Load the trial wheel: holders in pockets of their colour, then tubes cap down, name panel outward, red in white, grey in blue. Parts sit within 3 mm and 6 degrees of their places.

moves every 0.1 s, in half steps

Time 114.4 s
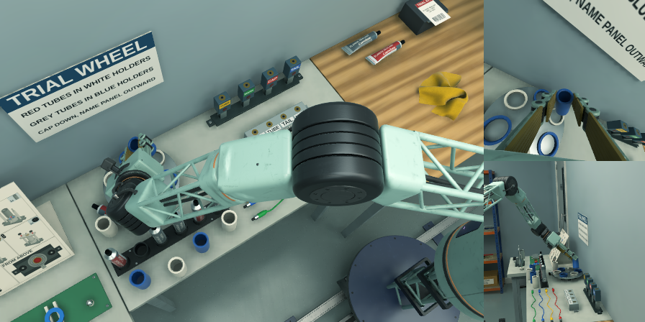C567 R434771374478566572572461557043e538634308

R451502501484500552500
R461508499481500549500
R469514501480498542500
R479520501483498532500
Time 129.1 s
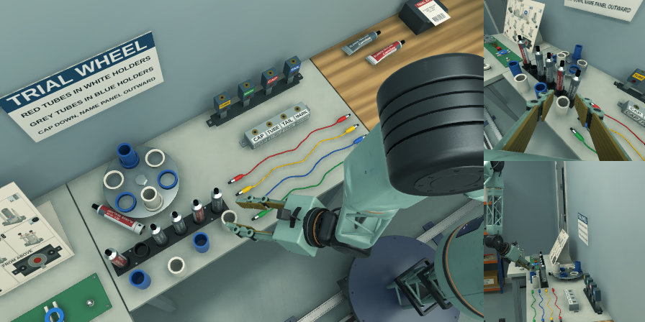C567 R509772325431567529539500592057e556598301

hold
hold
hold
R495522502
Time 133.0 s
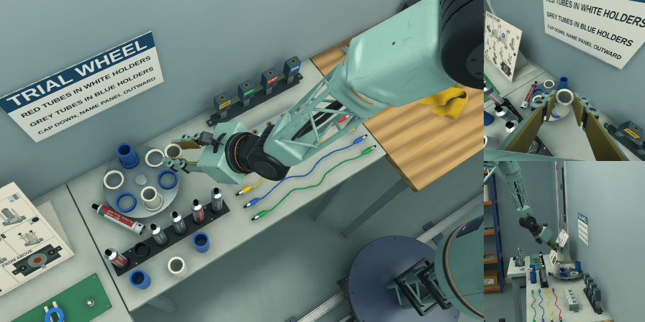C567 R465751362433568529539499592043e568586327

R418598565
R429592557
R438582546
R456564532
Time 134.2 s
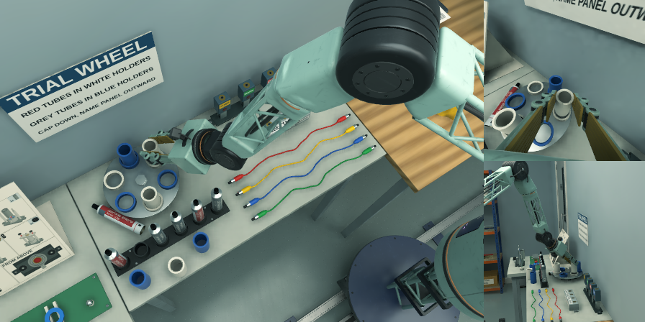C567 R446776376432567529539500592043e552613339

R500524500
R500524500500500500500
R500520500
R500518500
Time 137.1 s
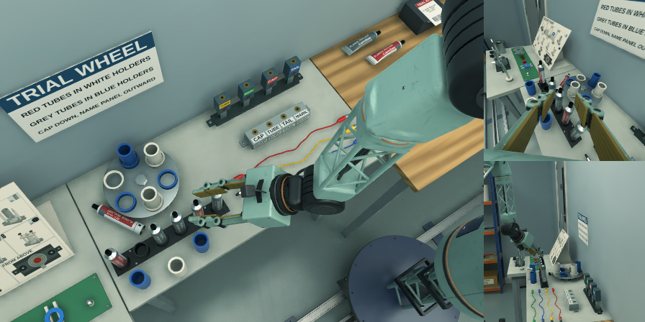C567 R486754323423564507508499600057e568584316

R533578431497480501500
R521588455497484501500
R510574478497490501500
R504550491
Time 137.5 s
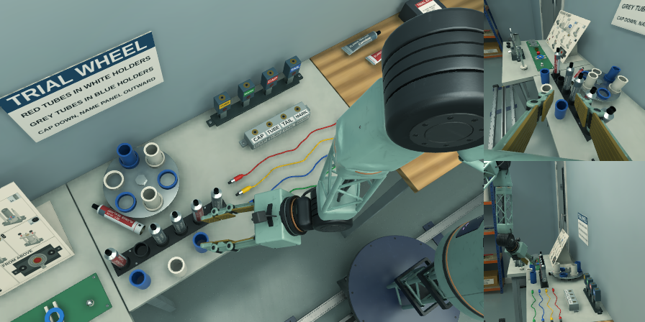C567 R490770313422563499498500600057e557598313

R504524497498496499500
hold
R499502502
hold
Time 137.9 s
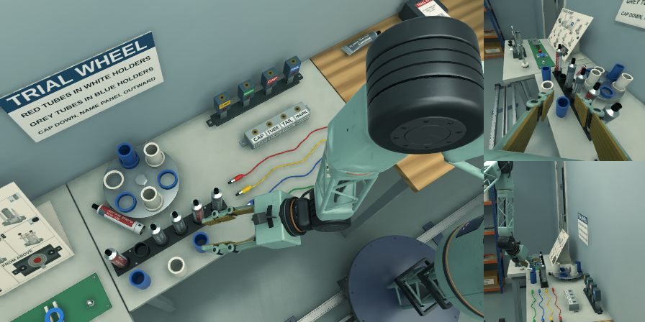C567 R491773313422563497497500600057e555601315

R498504499
R491522500
R485544499
R476568500
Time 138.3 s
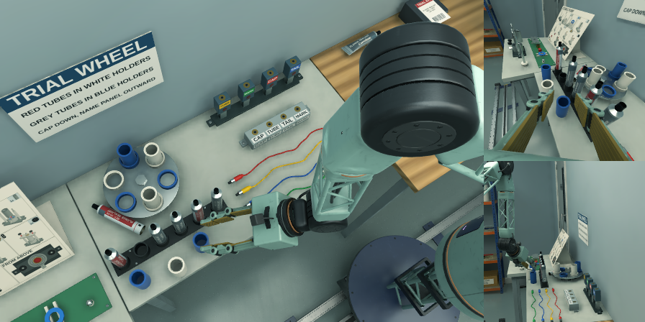C567 R489777312423563497497500600057e552605315

R474576499
R479564499
R485544499
R494520499
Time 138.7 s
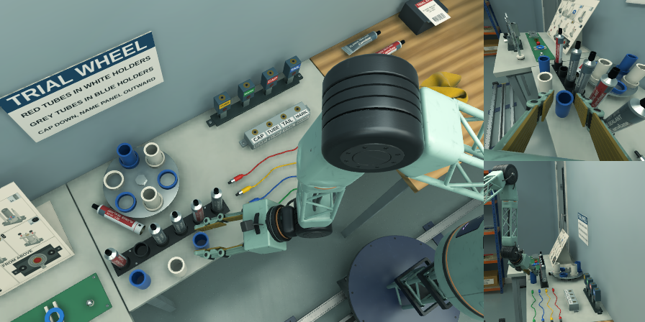C567 R484790312423563497497500600057e545618315

hold
hold
R502500501500500500484
hold
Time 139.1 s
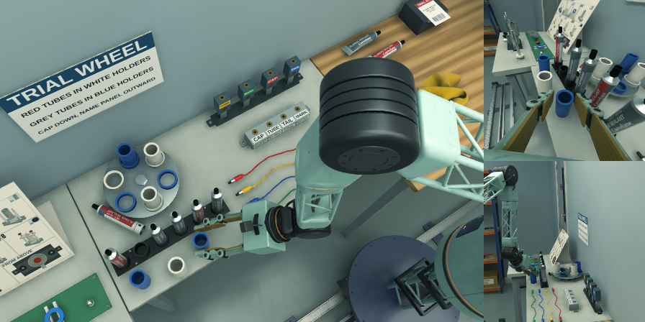C567 R484791312423563497497500600057e545619315

hold
hold
R498500499500500500495
hold
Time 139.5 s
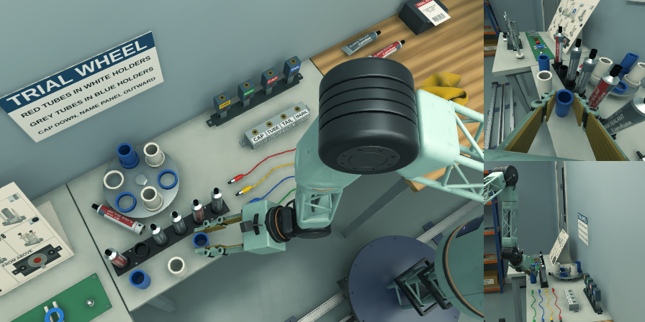C567 R484791312423563497497500600044e545619315

hold
hold
R502480501
R504456502502500501500
R512418503
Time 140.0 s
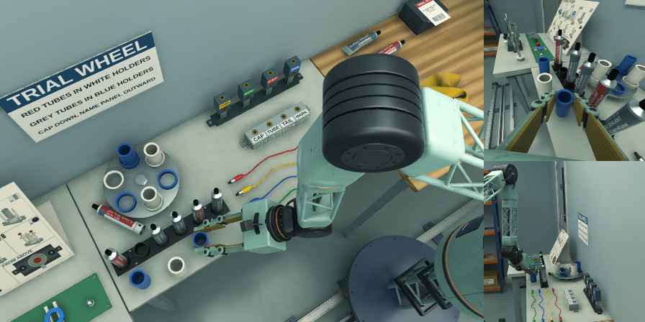C567 R484787312422563497497500600044e546616315

R515388505
R515372511
R511368519
R501370531
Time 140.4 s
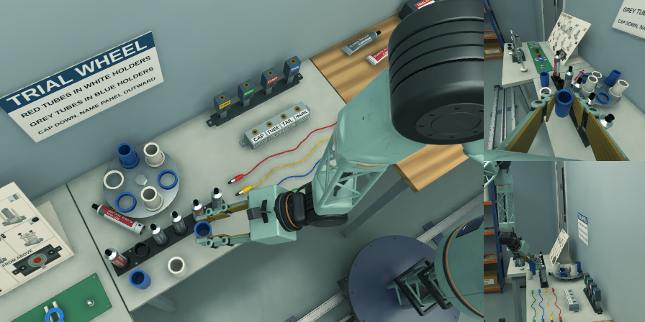C567 R487763315422563498497499600044e561592315

R489372546498500499500
R475394561
R460426574
R445468589
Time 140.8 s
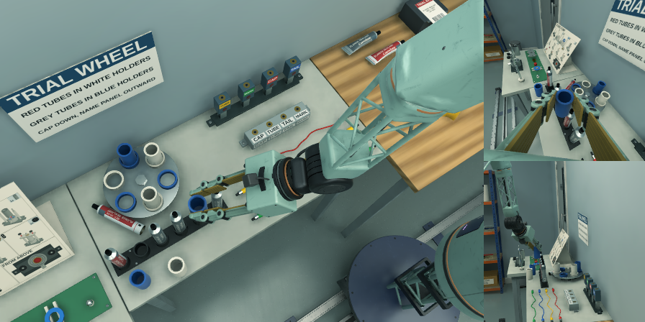C567 R483741326423564497496500600044e579574323

R433504599
R426538600
R425564597
R430586586
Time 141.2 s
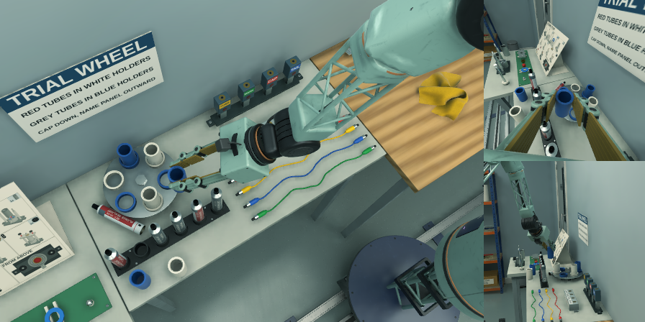C567 R469747346424564496496501600044e574582337

R437602576
R450608558
R463606540
R481584522
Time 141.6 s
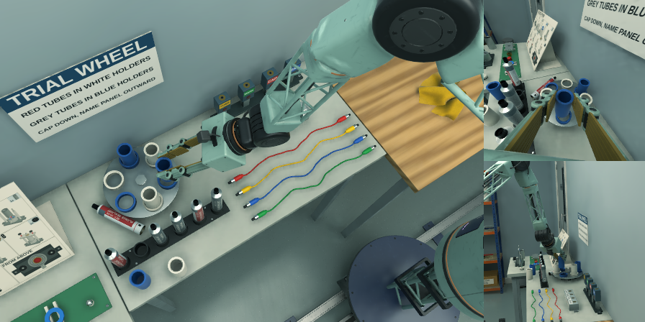C567 R458768359423564496496501600044e561603349

R492558507
R500530500
hold
hold
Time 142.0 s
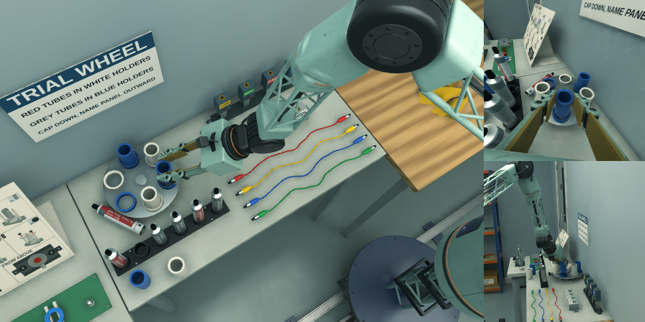C567 R457776360422563497497500600044e557610350

hold
hold
hold
R500510500
R500518500
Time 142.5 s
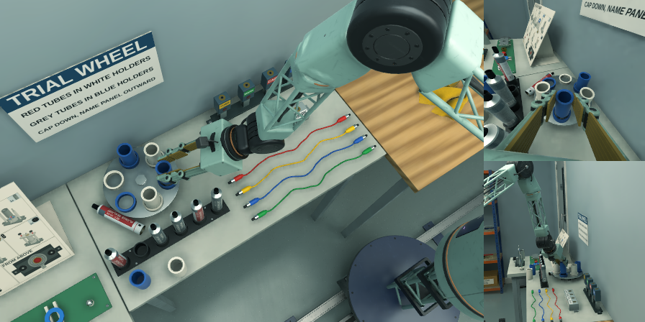C567 R457776360423564497497500600044e557611350

R500524500
R500522500
R502518501
R500518500
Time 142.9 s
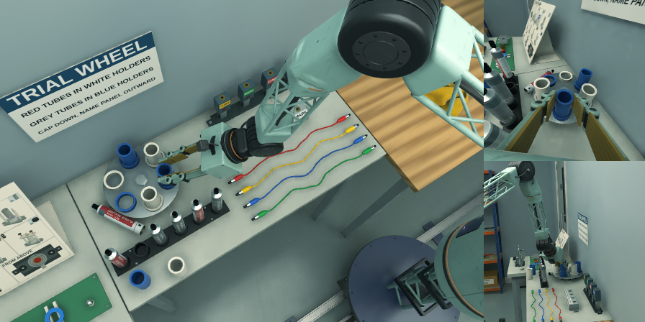C567 R457781360423563497497500600044e555615351

hold
R500504500
hold
hold
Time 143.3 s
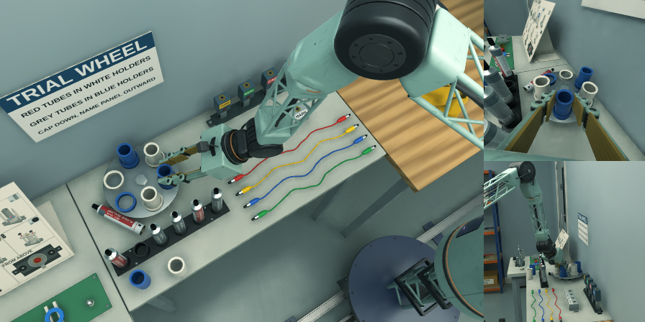C567 R457782360423563497497500600044e554616351

R500500500500500500513
hold
hold
hold
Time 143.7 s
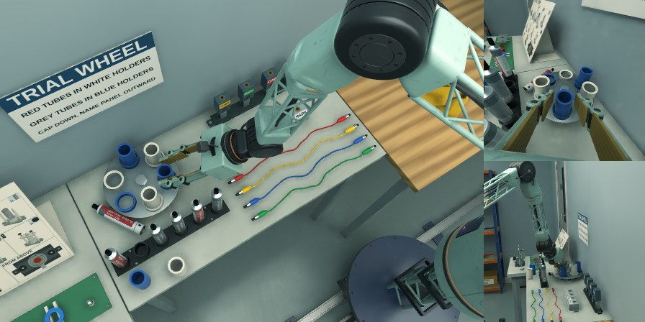C567 R457782360423563497497500600057e554616351

hold
hold
R500484500
R501462498
R502432496
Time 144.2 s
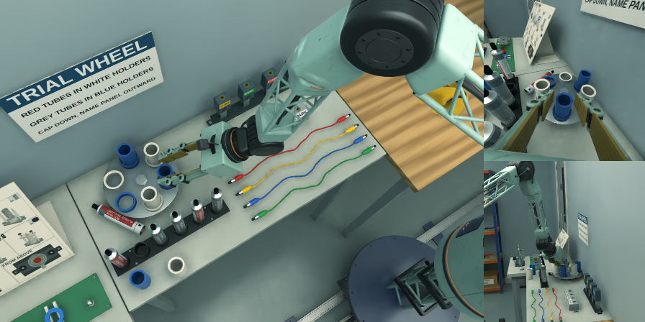C567 R457777360422563497497500600057e556613350

R504416491500502500500
R512408475500504500500
R523414451500508500500
R538430420501512498500
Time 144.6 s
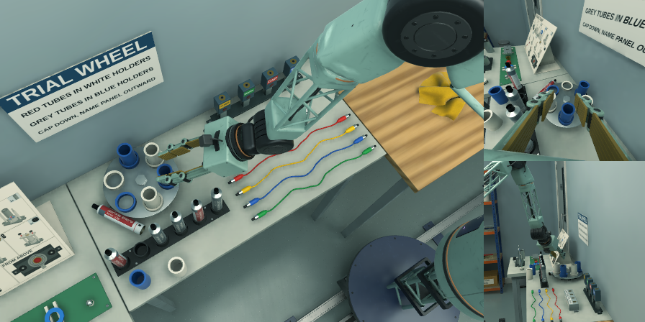C567 R461760354422563500501500600057e563597343

R546448393501514498500
R551470378500514500500
R552490372500512500500
R547510372500510500500
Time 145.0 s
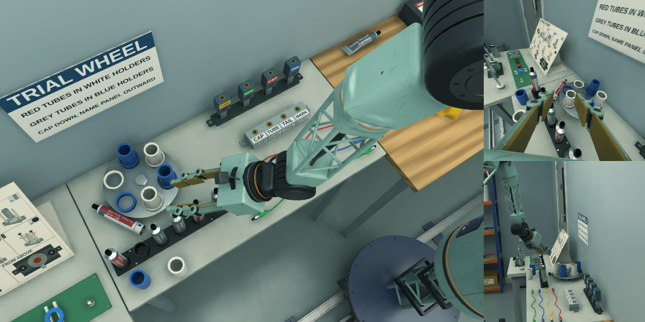C567 R471754329423563507510501600057e566587322

R542522369502510501500
R532540371
R523556376
R508566395
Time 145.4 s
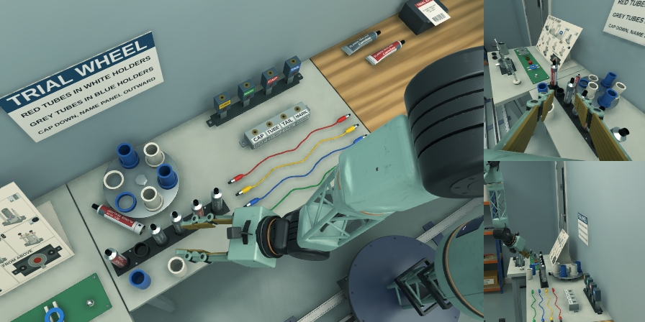C567 R477763304423563511514500599057e561592298

R496566416
R488554446
R490538471
R494516490
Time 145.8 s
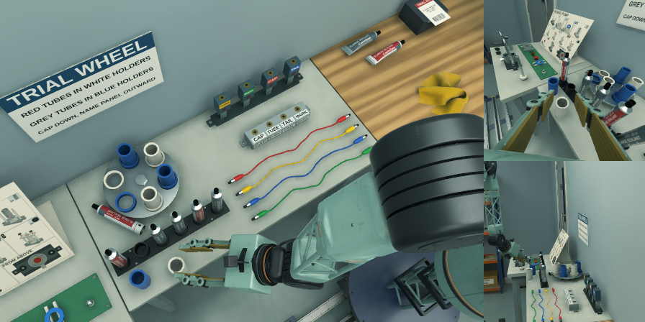C567 R475773294423562511514499599057e555602286

R497506496
hold
hold
hold
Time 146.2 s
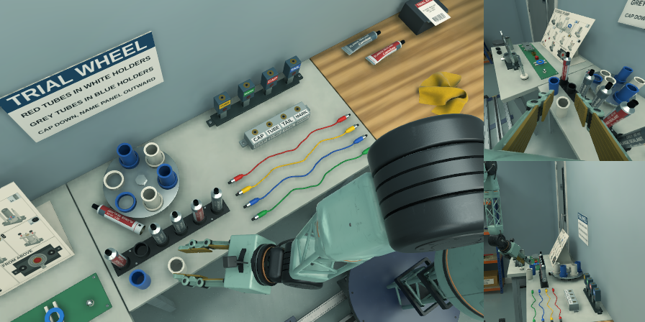C567 R475773294423563511513500599057e554603286

hold
hold
R499498502
hold
hold
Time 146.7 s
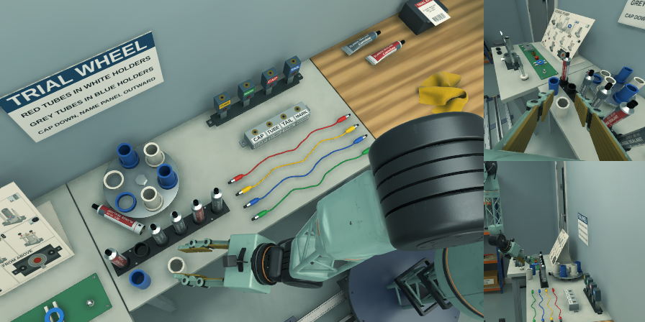C567 R475772294423563510513500599057e555602287

hold
R493522501
R486546502501502498500
R475572501
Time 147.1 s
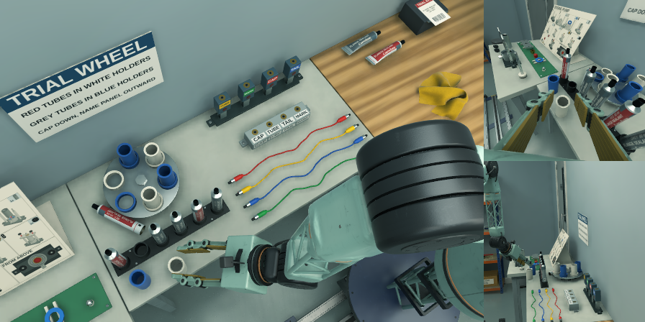C567 R473779294423563511514500599057e552606286

R473578501
R479566503
R486544502
R495520502
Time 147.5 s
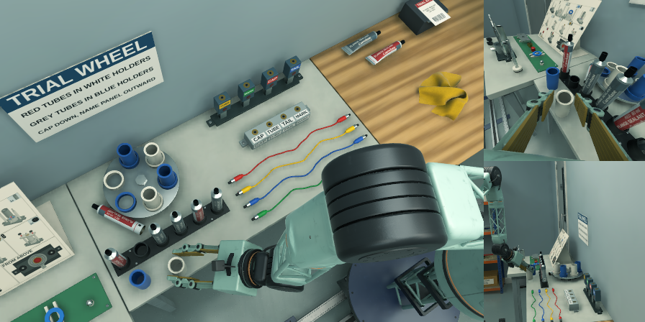C567 R469790294423563511514499599057e545619286

hold
hold
R501500498498500499484
hold
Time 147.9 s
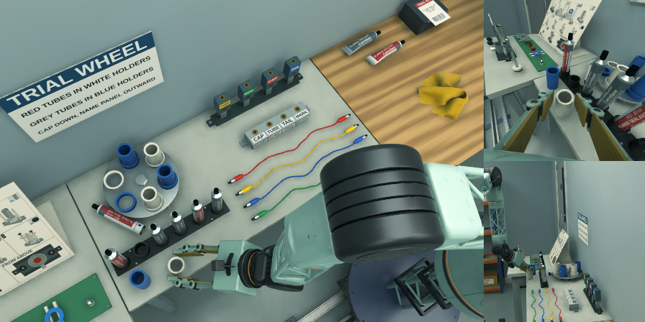C567 R469791294423563511514500599057e545620286

R500500500
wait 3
R500500500500500500496
hold
hold
R502480501
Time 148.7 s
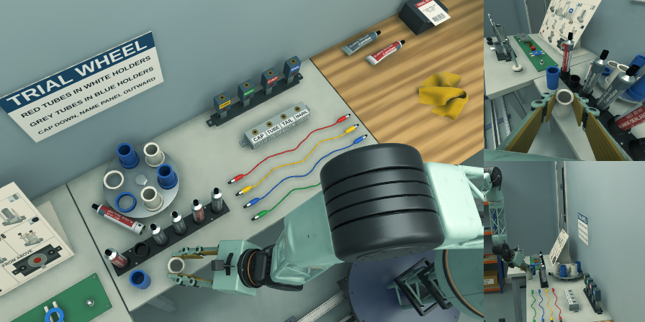C567 R469791294424564511514500599043e545620286

R504456502501500503500
R508416502500502500500
R511384505500506500500
R509364513501510498500
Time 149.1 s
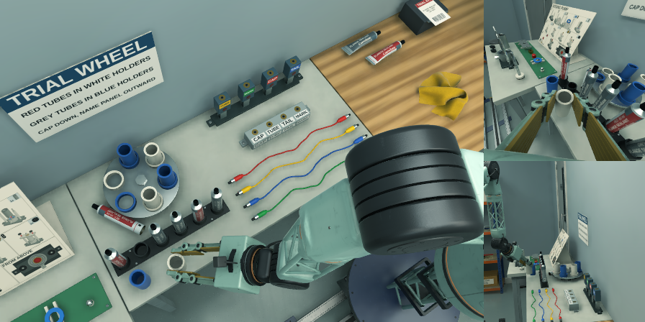C567 R470776295423563512516500599043e552606287

R500358524500512500500
R481368540501516498500
R464378558500522500500
R444404577500526500500
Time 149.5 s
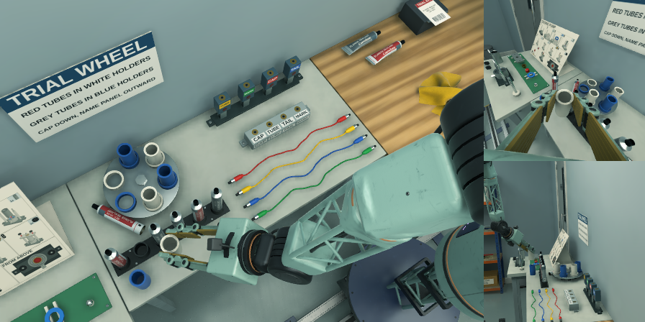C567 R467749303426564520526500597043e568583290

R425432593500528500500
R412466602502526501500
R407494604501526503500
R402520604502524505500
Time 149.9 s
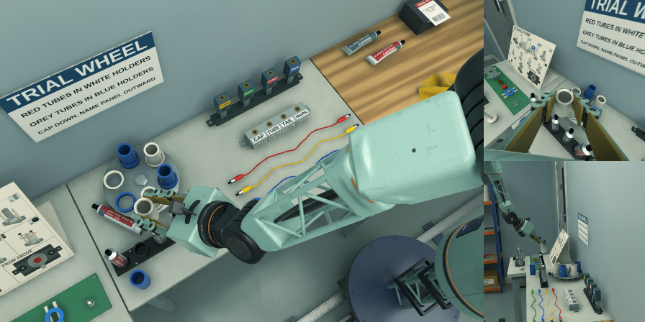C567 R451740322432565532543501590043e568583297

R402540604503520504500
R406556600503516504500
R411568595503512504500
R414580588502506505500
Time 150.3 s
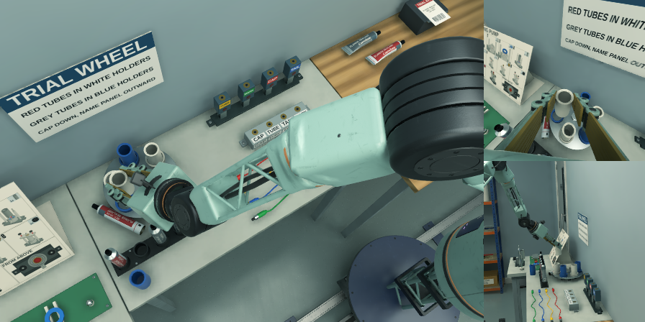C567 R432750342436566541554500584043e555600306

R419590581
R435596567
R453594548
R474574527
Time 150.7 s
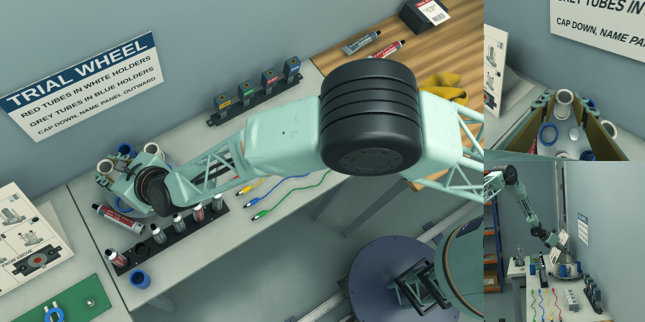C567 R418769356436565542555500584043e544621315

R488552512
R499526502
hold
hold
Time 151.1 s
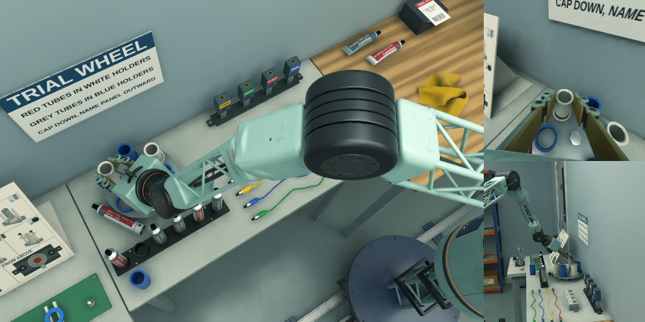C567 R417776357435564542554501584043e541627316

hold
R500510500
R500518500
R500524500
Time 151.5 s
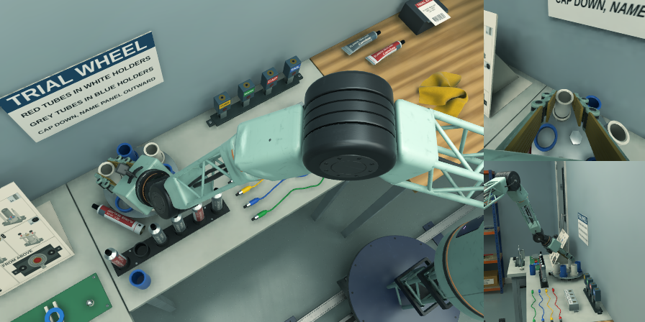C567 R417777358435564542555501584043e541628316

R500524500
R500522500
R500518500
R500510500
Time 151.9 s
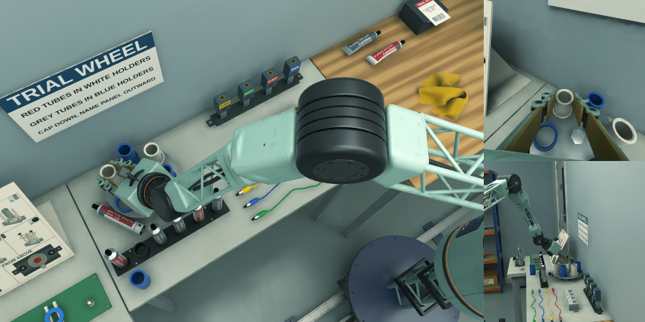C567 R417782358435564542555501584043e539632316

hold
hold
R500500500498500499513
hold
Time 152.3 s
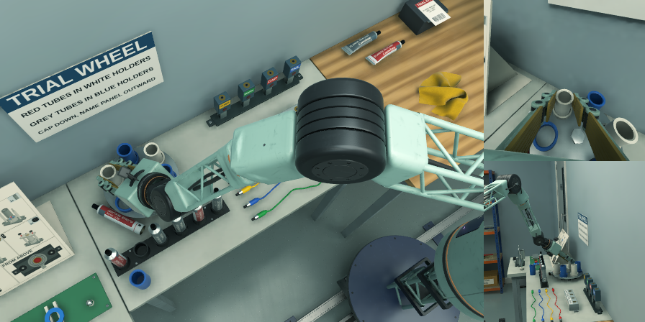C567 R417782358435564541554501584043e539632316

R502500501500500500500
hold
hold
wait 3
R504484497
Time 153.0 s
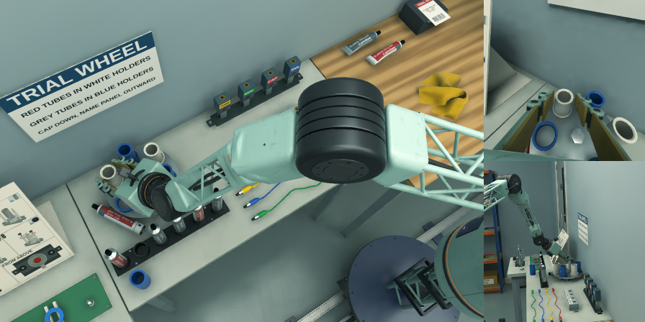C567 R417782358435564541554501584057e539632316

R508468493
R511448490
R515446487
R521450475
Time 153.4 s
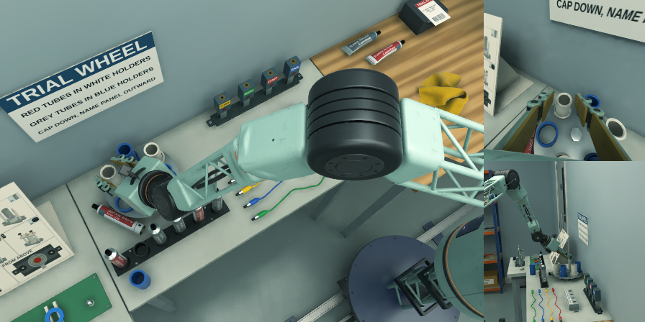C567 R419774356435564541554501584057e543624315

R527454453501498498500
R537454422503490499500
R546452398502482501500
R552450385501474503500
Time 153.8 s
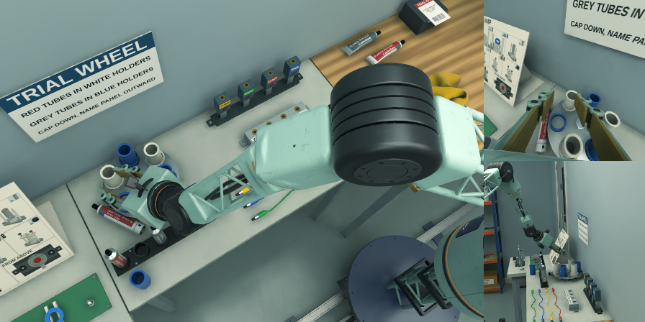C567 R426764341432563537548501588057e548612307

R552456381502468501500
R553468379500464500500
R553476375500460500500
R553488375499458502500
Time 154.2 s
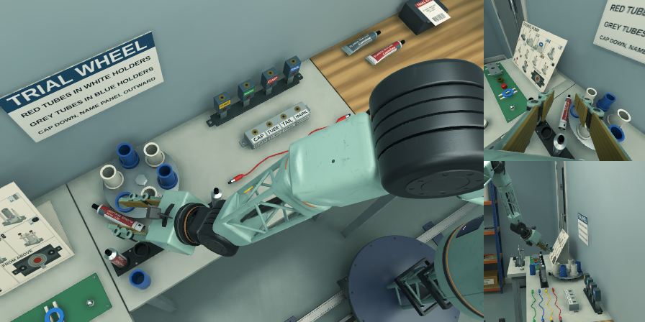C567 R437756317424561521526500596057e556599300

R552502376499456502500
R549524384498456504500
R543546401497458501500
R530570428497466501500
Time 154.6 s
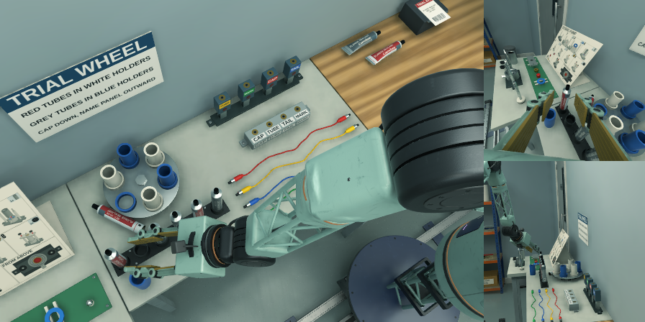C567 R447759294420559500499498600057e556599296

R518576453497476501500
R510568474497486501500
R504548491
R503524499
